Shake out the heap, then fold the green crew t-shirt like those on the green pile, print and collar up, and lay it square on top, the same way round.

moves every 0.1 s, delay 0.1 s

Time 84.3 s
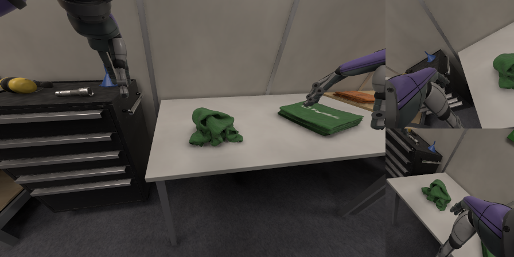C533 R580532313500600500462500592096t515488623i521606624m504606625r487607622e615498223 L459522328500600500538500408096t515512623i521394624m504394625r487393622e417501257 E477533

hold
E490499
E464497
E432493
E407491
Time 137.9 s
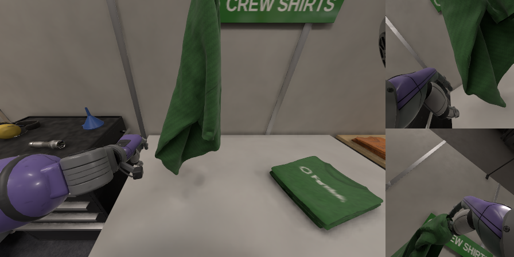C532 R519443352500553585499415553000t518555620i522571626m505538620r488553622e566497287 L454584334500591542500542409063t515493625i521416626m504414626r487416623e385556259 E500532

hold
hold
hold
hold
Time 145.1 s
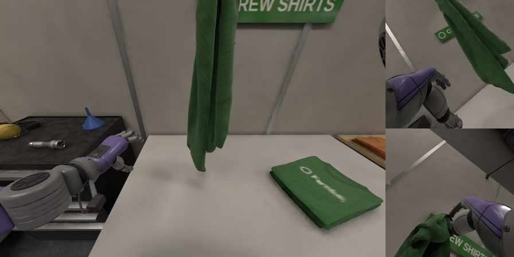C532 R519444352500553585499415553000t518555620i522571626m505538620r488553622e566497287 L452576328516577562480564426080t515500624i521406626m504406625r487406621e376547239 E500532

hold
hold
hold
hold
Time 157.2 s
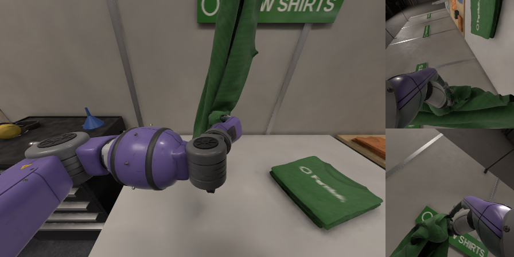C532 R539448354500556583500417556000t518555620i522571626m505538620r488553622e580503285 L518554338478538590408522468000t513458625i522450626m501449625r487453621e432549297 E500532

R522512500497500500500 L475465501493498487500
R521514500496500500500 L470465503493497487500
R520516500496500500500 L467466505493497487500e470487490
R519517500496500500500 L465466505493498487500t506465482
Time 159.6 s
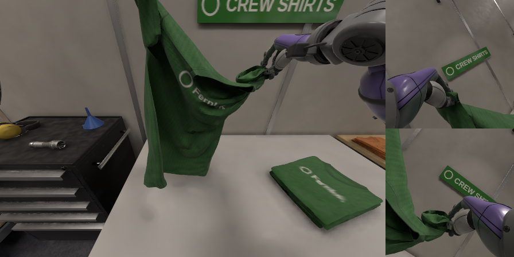C532 R553523347500579561499439579000t517555620i522571626m505538620r488553622e609543270 L474465349542577548476560424000t513458625i522450626m501449626r487453621e421508288 E500532

R485539493497500500500 L498472503496498490500
R489528495497500500500 L499481502497498494500
R494514498 L499490501499499497500
L500496500500499499500
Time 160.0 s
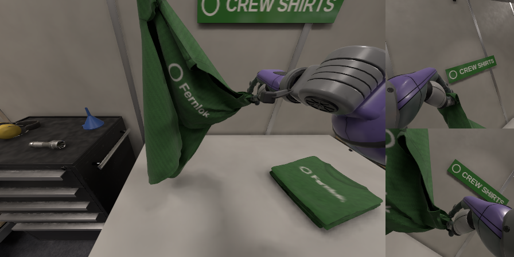C532 R547537345500581558500442581000t517555620i522571626m505538620r488553622e609548270 L474455349550575544485557420000t513458625i522450626m501449626r487453621e425501287 E500532

R500500500
hold
hold
hold
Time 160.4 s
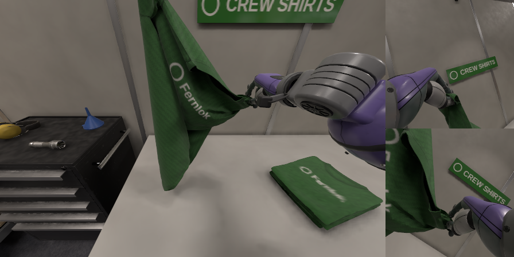C532 R547538345500582558499442582000t517555620i522571626m505538620r488553622e609548270 L474454349550574544486557419000t513458625i522450626m501449626r487453621e426501286 E500532

hold
hold
hold
hold
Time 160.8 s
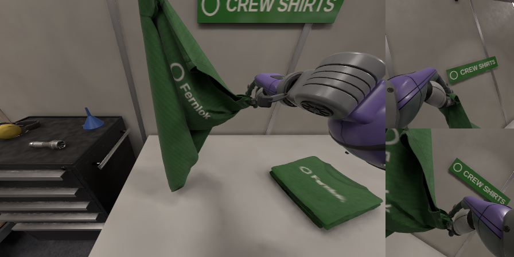C532 R547538345500582558499442582000t517555620i522571626m505538620r488553622e609548270 L474454350550574544486558419000t513458625i522450626m501449626r487453621e426501286 E500532

hold
hold
hold
hold
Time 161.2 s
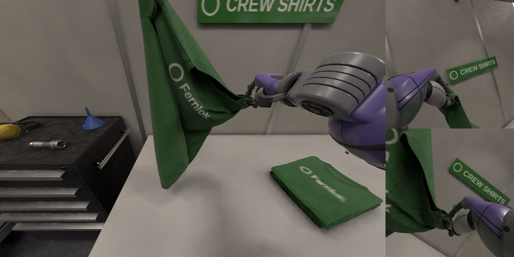C532 R547538345500582558499442582000t517555620i522571626m505538620r488553622e609548270 L474454350550574544486558419000t513458625i522450626m501449626r487453621e426501286 E500532

hold
hold
hold
hold
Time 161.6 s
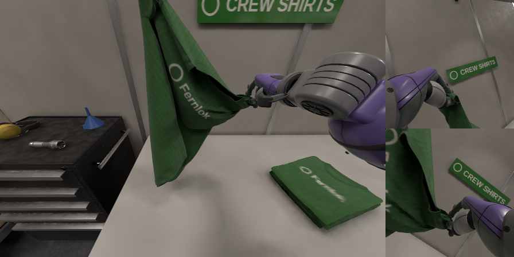C532 R547538345500582558499442582000t517555620i522571626m505538620r488553622e609548270 L474454350550574544486558419000t513458625i522450626m501449626r487453621e426501286 E500532

hold
hold
hold
hold
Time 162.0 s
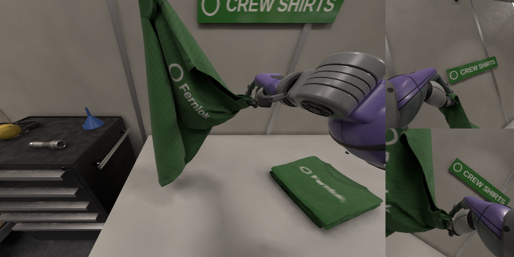C532 R547538345500582558499442582000t517555620i522571626m505538620r488553622e609548270 L474454350550574544486558419000t513458625i522450626m501449626r487453621e426501286 E500532

hold
hold
hold
hold
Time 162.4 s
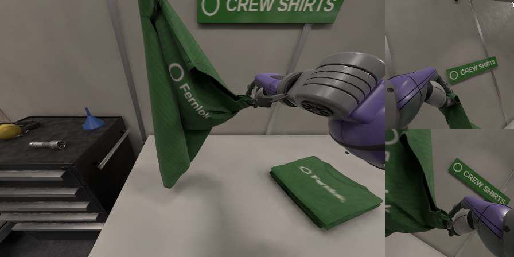C532 R547538345500582558499442582000t517555620i522571626m505538620r488553622e609548270 L474454350550574544486558419000t513458625i522450626m501449626r487453621e426501286 E500532

hold
hold
hold
hold
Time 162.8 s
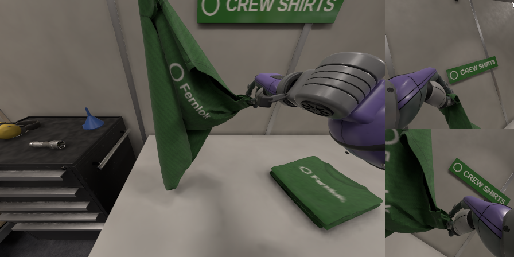C532 R547538345500582558499442582000t517555620i522571626m505538620r488553622e609548270 L474454350550574544486558419000t513458625i522450626m501449626r487453621e426501286 E500532

hold
hold
hold
hold
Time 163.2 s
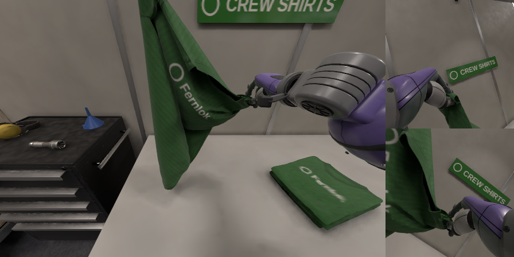C532 R547538345500582558499442582000t517555620i522571626m505538620r488553622e609548270 L474454350550574544486558419000t513458625i522450626m501449626r487453621e426501286 E500532

hold
hold
hold
hold
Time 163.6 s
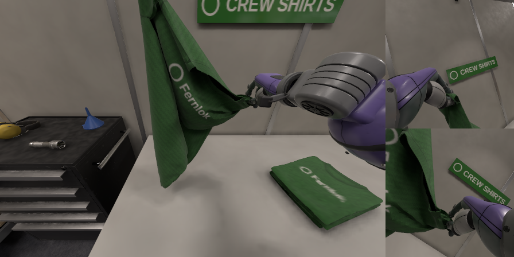C532 R547538345500582558499442582000t517555620i522571626m505538620r488553622e609548270 L474454350550574544486558419000t513458625i522450626m501449626r487453621e426501286 E500532

hold
hold
hold
hold
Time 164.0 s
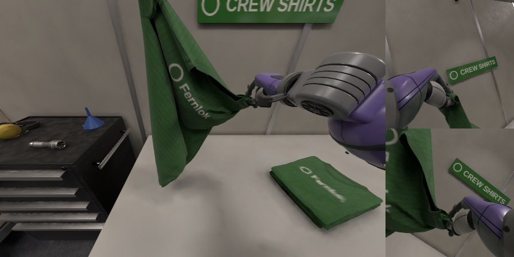C532 R547538345500582558499442582000t517555620i522571626m505538620r488553622e609548270 L474454350550574544486558419000t513458625i522450626m501449626r487453621e426501286 E500532

hold
Rt502519489
Rt500509495i499485496m499507503r499506501
Rt498482504i499499499m498525506r499519501
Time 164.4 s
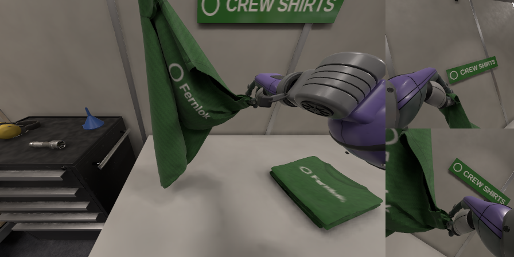C532 R547538345500582558499442582000t517555620i522571626m505538620r488553622e609548270 L474454350550574544486558419000t513458625i522450626m501449626r487453621e426501286 E500532

Rt498460505i499510500m497542506r500529500
Rt499460504i499514500m499535503r501521499
Rt499469501i500513500m502518499
Rt499486500i500505500m502509499r500506499
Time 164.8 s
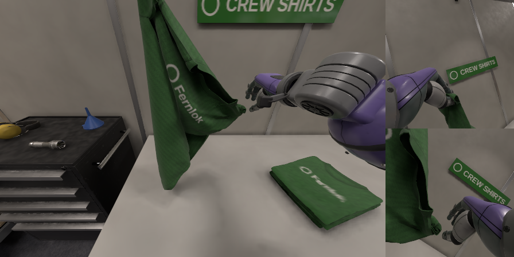C532 R547538345500582558499442582047t516518625i521582626m503578626r488580622e609548270 L474454350550574544486558419000t513458625i522450626m501449626r487453621e426501286 E500532

Rt499495500
hold
hold
hold
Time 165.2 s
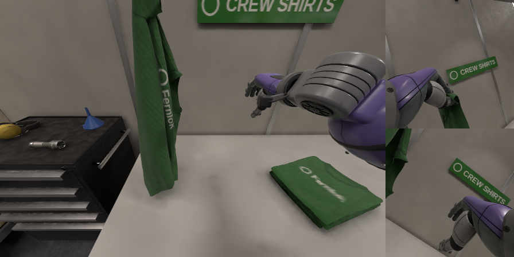C532 R547538345500582558499442582060t515509625i521585626m504584626r487585621e609548270 L474454350550574544486558419000t513458625i522450626m501449626r487453621e426501286 E500532

hold
hold
hold
L500500500
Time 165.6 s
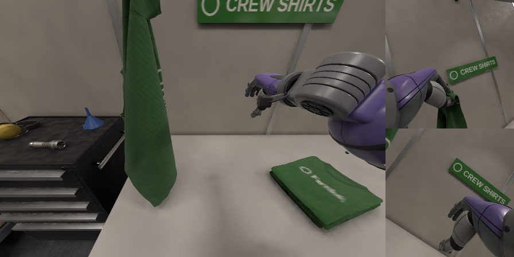C532 R547538345500582558499442582060t515509625i521585626m504584626r487585621e609548270 L474454350550574544486558419000t513458625i522450626m501449626r487453621e426501286 E500532

R501501500
R505505498501499500500
R509510495502497500500
R513516493502495501500
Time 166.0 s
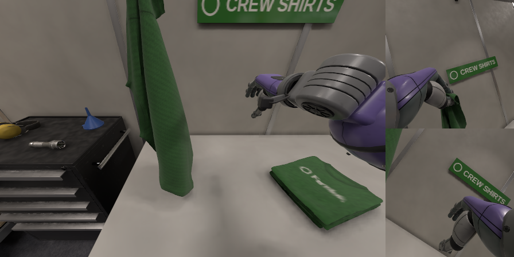C532 R548540344500581558498442581060t515509625i521585626m504584626r487585621e612549266 L474454350550574544486558419000t513458625i522450626m501449626r487453621e426501286 E500532

R515521492503494501500
R512525491504494501500
R506525491504494501500
R502526492505493501500
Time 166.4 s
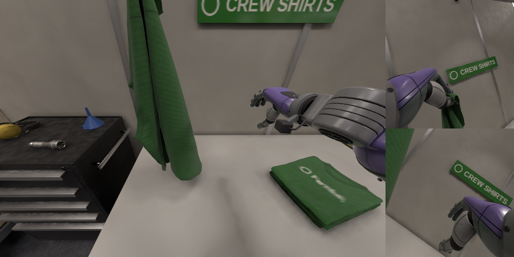C532 R553549341494578562492438578060t515509625i521585626m504584626r487585621e619551252 L474454350550574544486558419000t513458625i522450626m501449626r487453621e425501287 E500532

R500527492505492501500
R499529491505492501500
R499527492505492501500
R499522494504494501500
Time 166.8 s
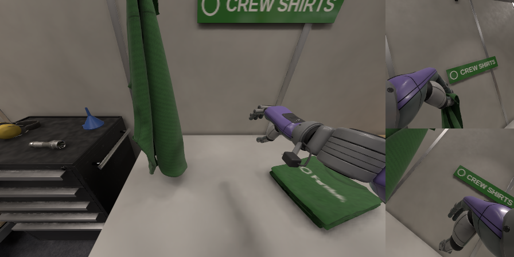C532 R553559338487574566486433572060t515509625i521585626m504584626r487585621e623550243 L474454350550574544486558419000t513458625i522450626m501449626r487453621e425501287 E500532

R498516496503496500500
R499509498
R500503499500499500500
hold
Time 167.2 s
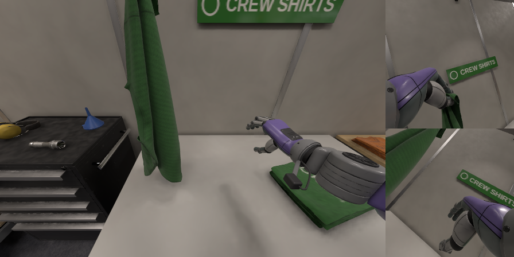C532 R552566336482571569481429568060t515509625i521585626m504584626r487585621e624551238 L474454350550574544486558419000t513458625i522450626m501449626r487453621e426501287 E500532

hold
hold
hold
hold
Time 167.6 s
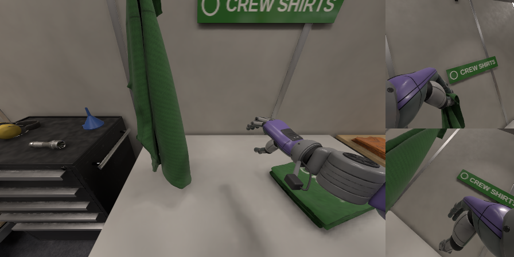C532 R552566336482571568481429568060t515509625i521585626m504584626r487585621e624550238 L474454350550574544486558419000t513458625i522450626m501449626r487453621e425501286 E500532

hold
hold
hold
hold
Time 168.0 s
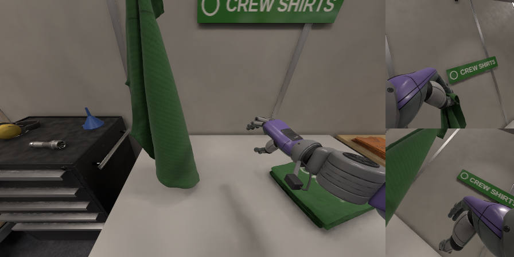C532 R552566336482571568481429568060t515509625i521585626m504584626r487585621e624550238 L474454350550574544486558419000t513458625i522450626m501449626r487453621e425501287 E500532

hold
hold
hold
hold
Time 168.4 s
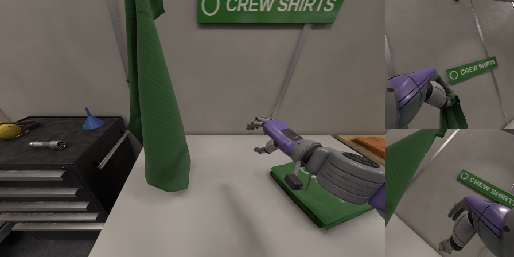C532 R552566336482571568481429568060t515509625i521585626m504584626r487585621e624550238 L474454350550574544486558419000t513458625i522450626m501449626r487453621e425501287 E500532

hold
hold
hold
hold
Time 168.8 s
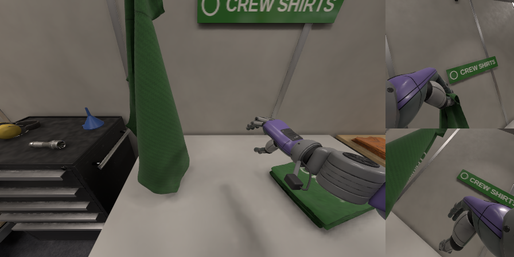C532 R552566336482571568481429568060t515509625i521585626m504584626r487585621e624550238 L474454350550574544486558419000t513458625i522450626m501449626r487453621e426501287 E500532

hold
hold
hold
hold
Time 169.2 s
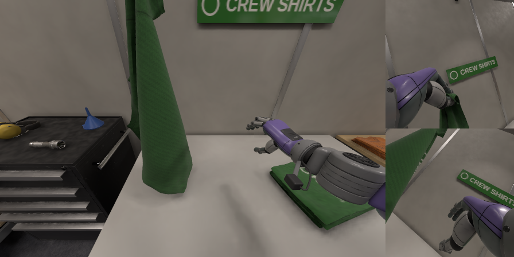C532 R552566336482571568481429568060t515509625i521585626m504584626r487585621e624550238 L474454350550574544486558419000t513458625i522450626m501449626r487453621e425501287 E500532

hold
hold
hold
hold
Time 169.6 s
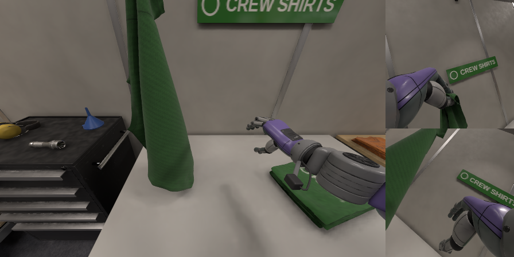C532 R552566336482571568481429568060t515509625i521585626m504584626r487585621e624550238 L474454350550574544486558419000t513458625i522450626m501449626r487453621e425501287 E500532

hold
hold
hold
hold
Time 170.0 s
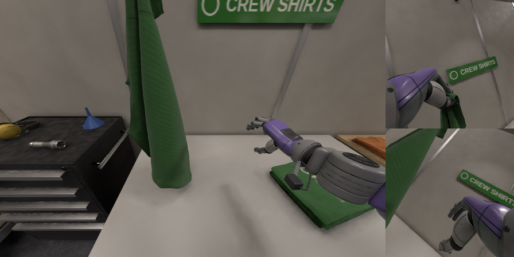C532 R552566336482571568481429568060t515509625i521585626m504584626r487585621e624550238 L474454350550574544486558419000t513458625i522450626m501449626r487453621e425501287 E500532

hold
hold
hold
hold
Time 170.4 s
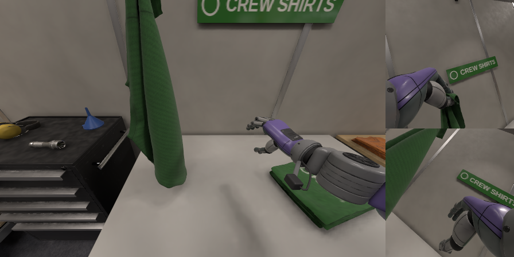C532 R552566336482571568481429568060t515509625i521585626m504584626r487585621e624550238 L474454350550574544486558419000t513458625i522450626m501449626r487453621e425501287 E500532

hold
hold
hold
hold
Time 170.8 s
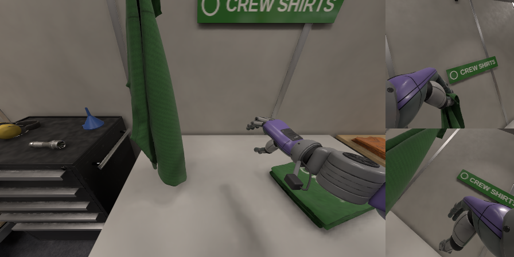C532 R552566336482571568481429568060t515509625i521585626m504584626r487585621e624550238 L474454350550574544486558419000t513458625i522450626m501449626r487453621e425501287 E500532

hold
hold
hold
hold
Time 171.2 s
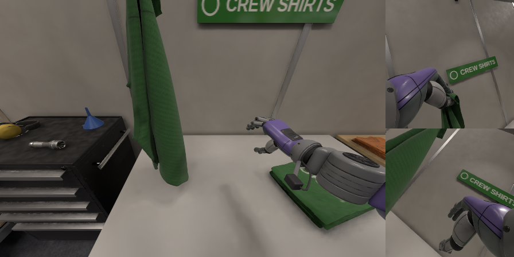C532 R552566336482571568481429568060t515509625i521585626m504584626r487585621e624550238 L474454350550574544486558419000t513458625i522450626m501449626r487453621e425501287 E500532

hold
hold
hold
hold
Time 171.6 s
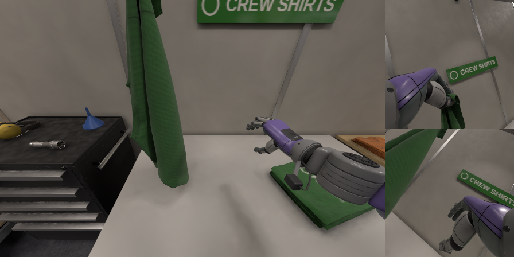C532 R552566336482571568481429568060t515509625i521585626m504584626r487585621e624550238 L474454350550574544486558419000t513458625i522450626m501449626r487453621e425501287 E500532

hold
hold
hold
hold
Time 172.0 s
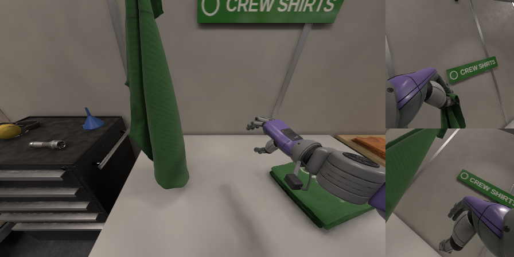C532 R552566336482571568481429568060t515509625i521585626m504584626r487585621e624550238 L474454350550574544486558419000t513458625i522450626m501449626r487453621e425501287 E500532

hold
hold
hold
hold
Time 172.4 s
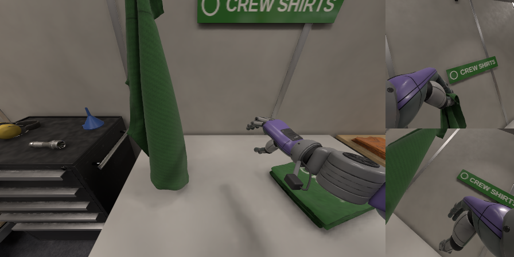C532 R552566336482571568481429568060t515509625i521585626m504584626r487585621e624550238 L474454350550574544486558419000t513458625i522450626m501449626r487453621e425501287 E500532

hold
hold
hold
hold
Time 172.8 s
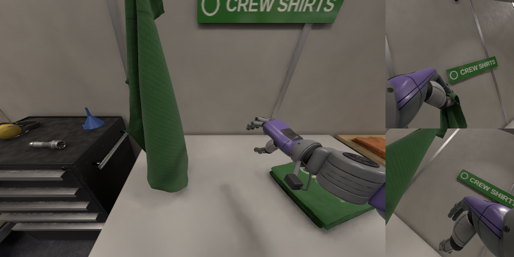C532 R552566336482571568481429568060t515509625i521585626m504584626r487585621e624550238 L474454350550574544486558419000t513458625i522450626m501449626r487453621e425501287 E500532

hold
hold
hold
hold
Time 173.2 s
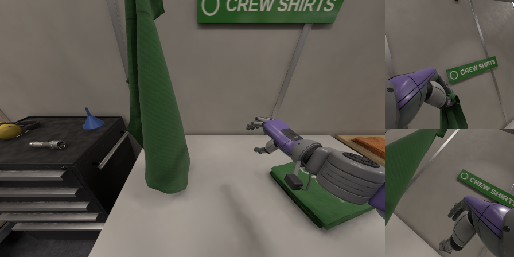C532 R552566336482571568481429568060t515509625i521585626m504584626r487585621e624550238 L474454350550574544486558419000t513458625i522450626m501449626r487453621e425501287 E500532

hold
hold
hold
hold
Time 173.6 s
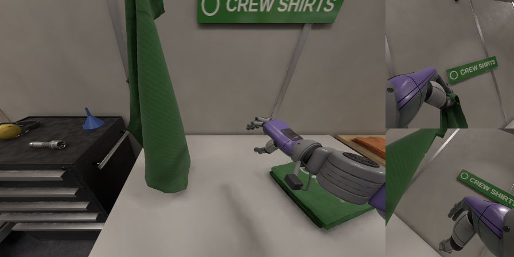C532 R552566336482571568481429568060t515509625i521585626m504584626r487585621e624550238 L474454350550574544486558419000t513458625i522450626m501449626r487453621e425501287 E500532

hold
hold
hold
hold
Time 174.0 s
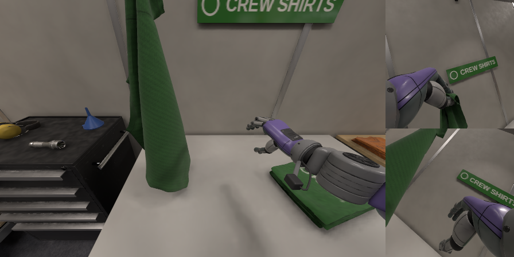C532 R552566336482571568481429568060t515509625i521585626m504584626r487585621e624550238 L474454350550574544486558419000t513458625i522450626m501449626r487453621e425501287 E500532

hold
hold
hold
hold
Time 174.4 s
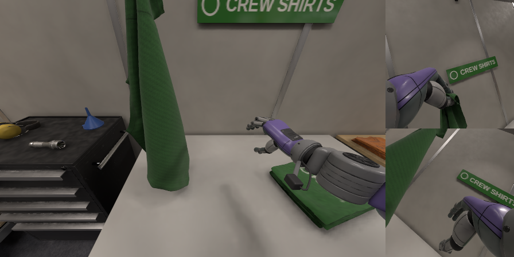C532 R552566336482571568481429568060t515509625i521585626m504584626r487585621e624550238 L474454350550574544486558419000t513458625i522450626m501449626r487453621e425501287 E500532

hold
hold
hold
hold
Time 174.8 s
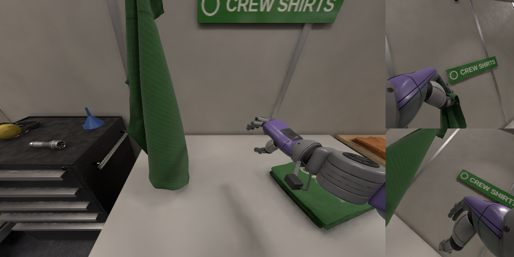C532 R552566336482571568481429568060t515509625i521585626m504584626r487585621e624550238 L474454350550574544486558419000t513458625i522450626m501449626r487453621e425501287 E500532

hold
hold
hold
hold
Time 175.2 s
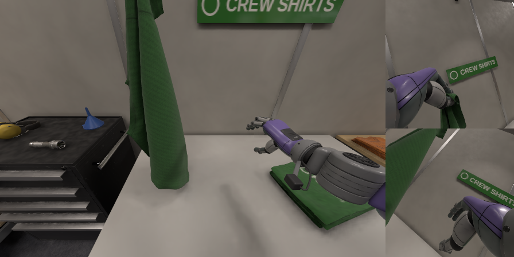C532 R552566336482571568481429568060t515509625i521585626m504584626r487585621e624550238 L474454350550574544486558419000t513458625i522450626m501449626r487453621e425501287 E500532

hold
hold
hold
hold
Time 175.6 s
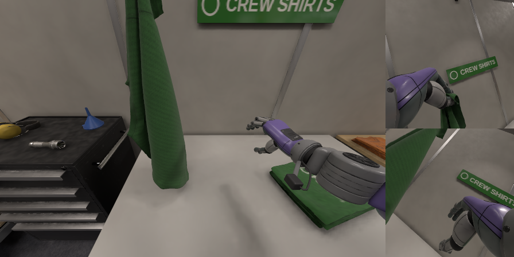C532 R552566336482571568481429568060t515509625i521585626m504584626r487585621e624550238 L474454350550574544486558419000t513458625i522450626m501449626r487453621e425501287 E500532

hold
hold
hold
hold
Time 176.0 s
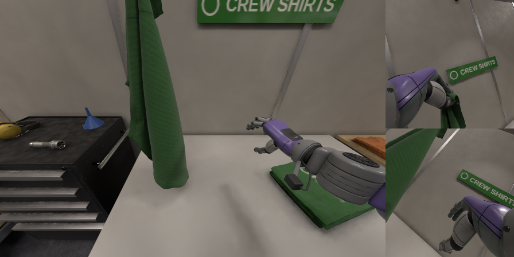C532 R552566336482571568481429568060t515509625i521585626m504584626r487585621e624550238 L474454350550574544486558419000t513458625i522450626m501449626r487453621e425501287 E500532

hold
hold
hold
hold
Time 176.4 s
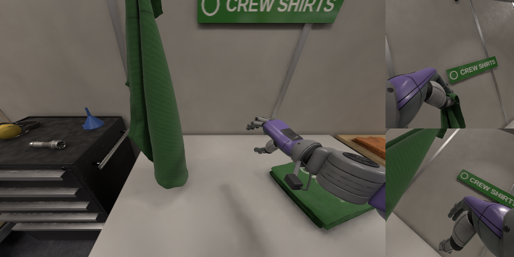C532 R552566336482571568481429568060t515509625i521585626m504584626r487585621e624550238 L474454350550574544486558419000t513458625i522450626m501449626r487453621e425501287 E500532

hold
hold
hold
hold
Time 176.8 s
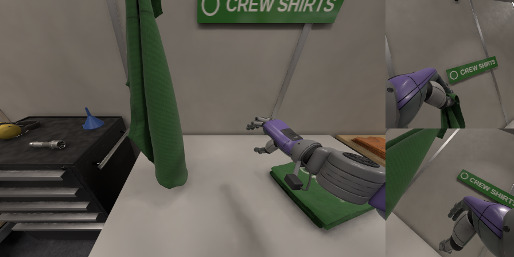C532 R552566336482571568481429568060t515509625i521585626m504584626r487585621e624550238 L474454350550574544486558419000t513458625i522450626m501449626r487453621e425501287 E500532

hold
hold
L502499497502503501500
L504498493503506502500
L506498490504508503500
